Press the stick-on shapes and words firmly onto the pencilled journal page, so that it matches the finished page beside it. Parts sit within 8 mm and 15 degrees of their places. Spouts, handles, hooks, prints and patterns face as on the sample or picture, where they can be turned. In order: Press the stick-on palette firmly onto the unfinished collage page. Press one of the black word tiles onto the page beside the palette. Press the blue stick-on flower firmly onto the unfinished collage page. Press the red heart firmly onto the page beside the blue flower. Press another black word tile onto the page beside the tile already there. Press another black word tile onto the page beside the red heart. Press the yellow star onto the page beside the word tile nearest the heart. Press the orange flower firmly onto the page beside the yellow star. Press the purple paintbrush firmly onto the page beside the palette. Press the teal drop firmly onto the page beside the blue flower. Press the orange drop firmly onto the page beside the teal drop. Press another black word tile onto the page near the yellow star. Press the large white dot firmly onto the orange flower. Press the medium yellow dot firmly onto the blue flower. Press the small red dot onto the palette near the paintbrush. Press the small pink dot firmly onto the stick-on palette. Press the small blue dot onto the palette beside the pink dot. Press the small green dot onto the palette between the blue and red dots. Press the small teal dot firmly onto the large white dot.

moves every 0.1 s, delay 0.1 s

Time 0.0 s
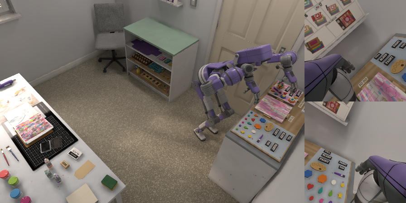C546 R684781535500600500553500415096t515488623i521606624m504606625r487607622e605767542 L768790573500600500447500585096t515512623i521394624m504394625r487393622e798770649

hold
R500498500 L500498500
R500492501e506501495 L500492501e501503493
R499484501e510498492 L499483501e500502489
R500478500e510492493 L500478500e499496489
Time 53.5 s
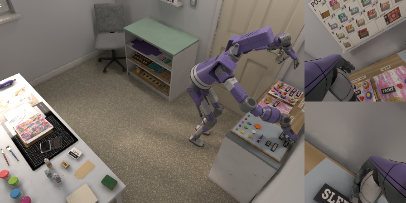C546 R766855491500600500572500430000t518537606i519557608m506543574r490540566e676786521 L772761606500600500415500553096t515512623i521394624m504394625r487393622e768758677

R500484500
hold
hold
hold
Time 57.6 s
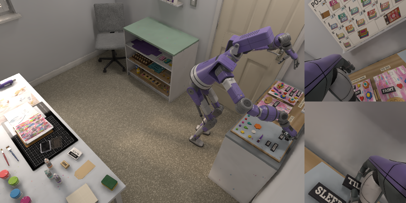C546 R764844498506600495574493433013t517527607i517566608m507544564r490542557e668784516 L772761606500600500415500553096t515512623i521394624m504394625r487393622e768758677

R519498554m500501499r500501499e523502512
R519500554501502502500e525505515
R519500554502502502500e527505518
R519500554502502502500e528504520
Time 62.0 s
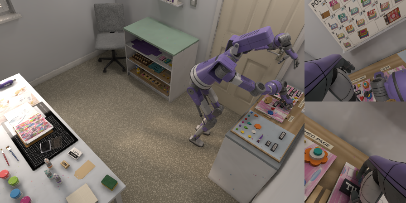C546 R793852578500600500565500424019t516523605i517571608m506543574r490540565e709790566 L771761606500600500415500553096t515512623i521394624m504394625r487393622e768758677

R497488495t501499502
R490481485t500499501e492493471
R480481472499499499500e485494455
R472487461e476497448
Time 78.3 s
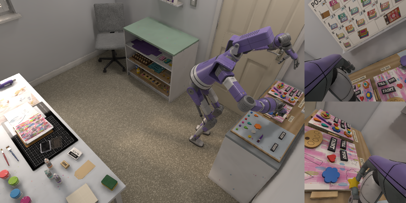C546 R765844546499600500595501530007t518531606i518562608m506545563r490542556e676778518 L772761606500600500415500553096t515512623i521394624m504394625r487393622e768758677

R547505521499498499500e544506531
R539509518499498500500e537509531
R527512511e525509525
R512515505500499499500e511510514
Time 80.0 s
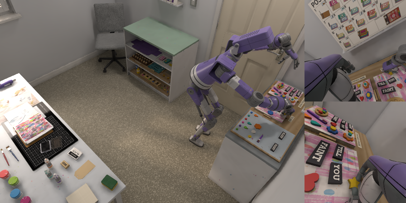C546 R785853554500600500593500536009t518529606i518563607m506545563r490542557e693785534 L772761606500600500415500553096t515512623i521394624m504394625r487393622e768758677

hold
Rt499498500i499503501
R500499500
R500493500i499502501
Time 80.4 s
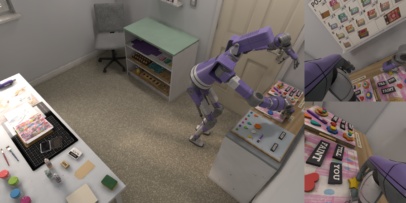C546 R785853554500600500593500536014t517527606i517566608m506545563r490542557e693785534 L772761606500600500415500553096t515512623i521394624m504394625r487393622e768758677

R501487500t500501500
R505489502m500499504r500499503
R509496504m500500506r500499505
R508503504m500500506r500498506
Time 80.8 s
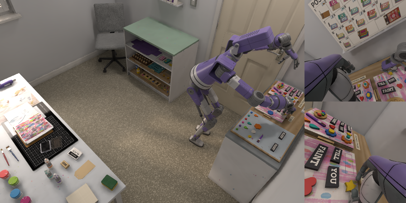C546 R787850555500600500593500536013t517528606i517567608m506544568r490541561e694784535 L772761606500600500415500553096t515512623i521394624m504394625r487393622e768758677

R504506502i500499500m500500506r500499506
R501508500m500499505
R500507500
R500505500
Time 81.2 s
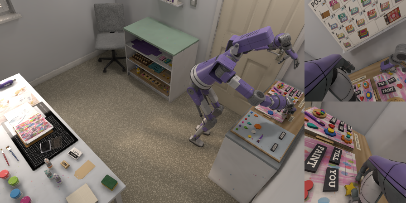C546 R788852556500600500593500536012t517528605i517566608m506543574r490540565e695785536 L771761606500600500415500553096t515512623i521394624m504394625r487393622e768758677

R500505500
hold
Rt501499502
R500504500
R499497500
R496490498t500496502i500503500
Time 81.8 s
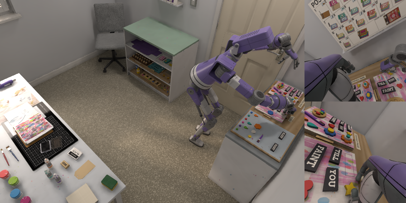C546 R788851556500600500593500537012t518528606i517566608m506543574r490540565e695785536 L772761606500600500415500553096t515512623i521394624m504394625r487393622e768758677

R485483492500501500500t499491502i499508500e485486479
R472481487t498487503i498513502e473482468
R461486483500502500500i498511503
R453493480r500500501
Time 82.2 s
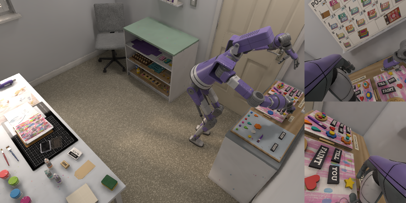C546 R778845551500600499594500535031t516515610i516578610m506543574r490540565e686779525 L772761606500600500415500553096t515512623i521394624m504394625r487393622e768758677

R450497478501502500500t499498500
R450499478
R451500478500502500500
R451500478e453493482
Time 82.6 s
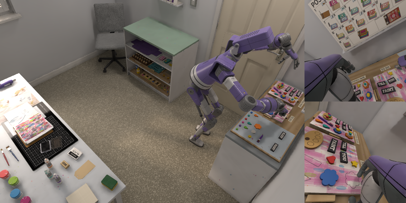C546 R754844541501600499595499532034t515513610i515580611m506543574r490540566e665777513 L772761606500600500415500553096t515512623i521394624m504394625r487393622e768758677

R451500479500501501500e454492486
R451500478501502501500e452492489
R450502478e451494493
R451503479500502501500e452493496
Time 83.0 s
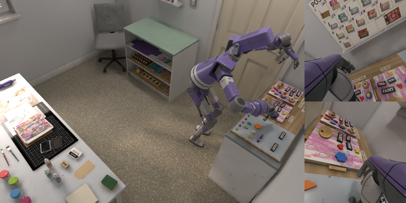C546 R733844531500600500595500530034t515513610i515580611m506543574r490540566e644774508 L772761606500600500415500553096t515512623i521394624m504394625r487393622e768758677

R455506480
R462512483500501501500
R477515489501501500500
R490516495
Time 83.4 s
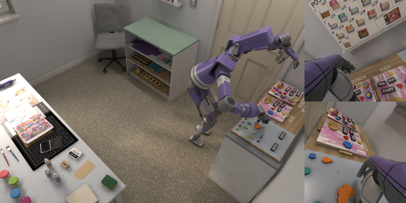C546 R721848526500600500596500528034t515513610i515580611m506543574r490540566e630773508 L771761606500600500415500553096t515512623i521394624m504394625r487393622e768758677

R497511499500501501500
hold
hold
hold
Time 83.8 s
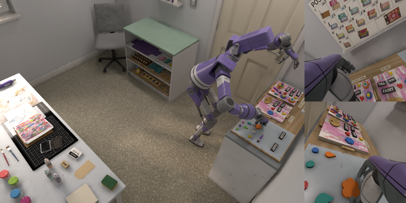C546 R720851525500600500596500527034t515513610i515580611m506543574r490540566e630774508 L772761606500600500415500553096t515512623i521394624m504394625r487393622e768758677

R501506501
R501513501
R501515501
R501512499500500499500
R500508500
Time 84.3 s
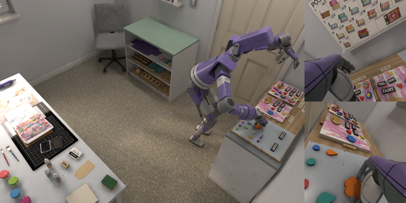C546 R720856526500600500596500527034t515513610i515580611m506543574r490540566e631776509 L772761606500600500415500553096t515512623i521394624m504394625r487393622e768758677

R500505500t501503497i501498496
R500504500t501505497i501496497
R500504500t501505498i501496498
R500503500i501496499
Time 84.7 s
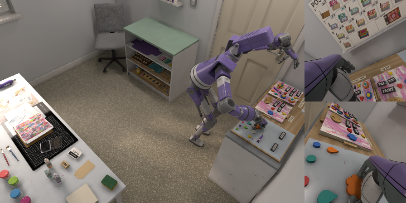C546 R720858525500600500596500527029t516516607i516577608m506543574r490540566e632776509 L772761606500600500415500553096t515512623i521394624m504394625r487393622e768758677

Rt500499500i501495500
Rt500502500i500498500r500500499
Rt500505499i500496499m500500498r500500497
Rt500506499m500500497
R500499500m500500497r500500497
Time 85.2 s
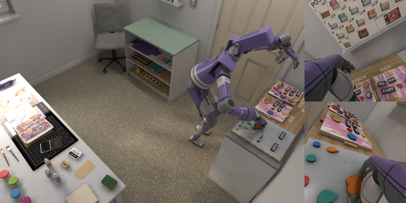C546 R720858525500600500596500527027t516517607i516576607m506543571r490540564e632777509 L771761606500600500415500553096t515512623i521394624m504394625r487393622e768758677

R500492500m500500497r500500497
R502482501m500500497r500500497
R511473505500500499500
R524468510m500500497r500501497e514491497
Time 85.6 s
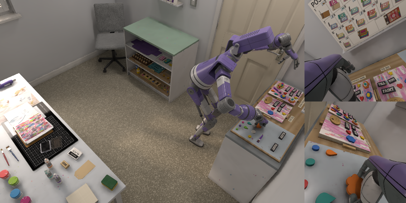C546 R723849527501600500596499527027t516518607i516576608m506543568r490540560e631775508 L771761606500600500415500553096t515512623i521394624m504394625r487393622e768758677

R538475516500500498500e531497498
R548486521501500498500m500500497r500501497e542502500
R553494523501500498500
R554498523501500498500m500501498r500501498
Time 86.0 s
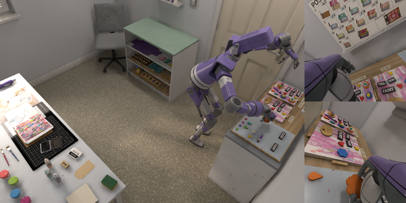C546 R744844536503600501596496527027t516518607i516576608m506543565r490541557e647775508 L772761606500600500415500553096t515512623i521394624m504394625r487393622e768758677

R553500522500500497500
R552501522
R550504521500500498500m500501498r500501499e547508518
R545509520500500497500e541507519
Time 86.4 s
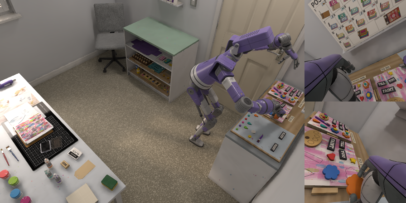C546 R763844544505600502596494527028t516518607i516576608m506544563r490542556e668779515 L772761606500600500415500553096t515512623i521394624m504394625r487393622e768758677

R529513512500500497500e526509515
R514515506
R504511501
R501505500
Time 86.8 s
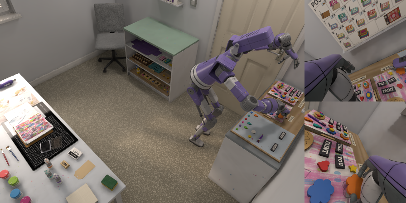C546 R771850548508600502596492527028t516518607i516576608m506545562r490543555e676782520 L772761606500600500415500553096t515512623i521394624m504394625r487393622e768758677

hold
hold
R499504499
R499507499
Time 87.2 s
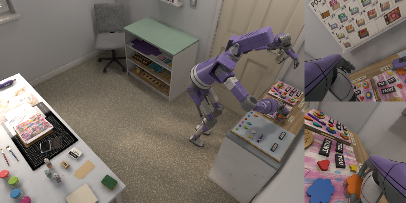C546 R771851547508600502596492527028t516518607i516576608m506545562r490543555e676783520 L772761606500600500415500553096t515512623i521394624m504394625r487393622e768758677

R499508500
R500506500t501503499i501496499
R500504500t500501500i500499500
Rt500499500i500501500
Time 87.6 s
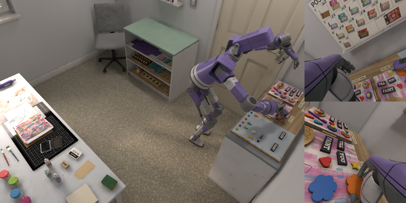C546 R771853547508600502596492527028t516518607i516576608m506545562r490543555e676784520 L772761606500600500415500553096t515512623i521394624m504394625r487393622e768758677

R500501500t499498500
Rt500497501i500502500
Rt499497502i499502502
Rt500496503i499503503
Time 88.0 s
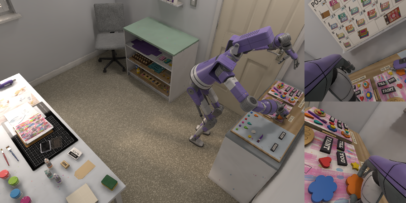C546 R771853548508600502596492527031t515516607i516579608m506545562r490543555e676784520 L772761606500600500415500553096t515512623i521394624m504394625r487393622e768758677

Rt499495503
R499501499t499495503
R499495499t499494503
R498488498
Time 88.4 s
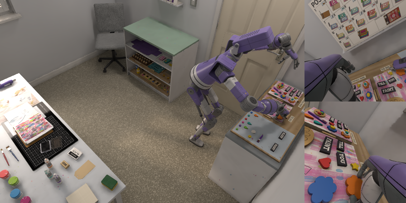C546 R771851547508600502596492527036t514512611i515581611m506545562r490543555e676783520 L772761606500600500415500553096t515512623i521394624m504394625r487393622e768758677

R495489498499500504500t500497501i500499500m500500501r500499501
R491495498498500508500t500501499m500499505r500499505
R493502498t501502498m500499508r500499505
R497506499t501502499m500498508r500499505
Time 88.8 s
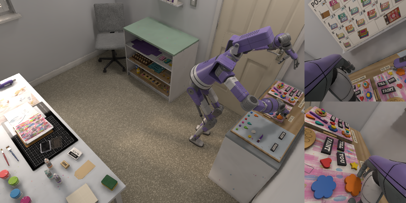C546 R768849547501600500596499527035t515512610i515580611m506544567r490542559e676781519 L772761606500600500415500553096t515512623i521394624m504394625r487393622e768758677

R499508499500500501500m500500506r500499505
R500507500t500501500m500500504r500499505
R499506500
hold
